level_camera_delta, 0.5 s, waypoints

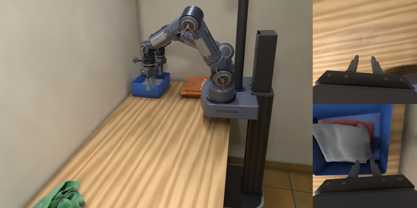R -2 679 2069, -2 100 -5, 31 5 95, 32. L -61 556 1454, 0 100 0, 56 0 83, 37. Base. Camera 809, -2 41 91, 100 5 0

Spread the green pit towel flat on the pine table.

R478435474497500501504 L500500500500500500500 B501499500
